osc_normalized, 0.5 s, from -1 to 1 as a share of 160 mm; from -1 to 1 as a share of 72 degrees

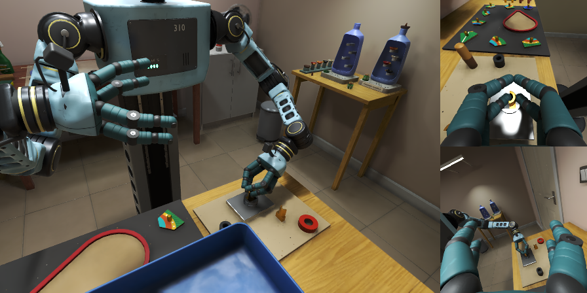R 430 -172 1221, 12 99 -7, 92 -13 -37, 112, tips 19 -66 131, 19 66 131, -19 66 131, -19 -66 131. L 408 98 878, 0 -82 -58, -100 0 0, 0, tips 19 7 130, 19 -7 130, -19 -11 131, -19 10 131. Base. Camera 786 -304 1381, -66 50 -55, 58 81 5

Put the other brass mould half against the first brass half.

[0.000, 0.000, 0.000, 0.000, 0.000, 0.000, -1.00, 0.000, 0.000, 0.000, 0.000, 0.000, 0.000, 0.000, 0.000, 0.000, 0.000, 0.000, 0.000, 0.000, 0.000, 0.000, 0.000, 0.000, 0.000, 0.69, 0.000, 0.059, 0.005, 0.000, -0.058, 0.012, 0.000, -0.040, 0.013, 0.000, 0.050, 0.013, 0.000, 0.000, 0.000]
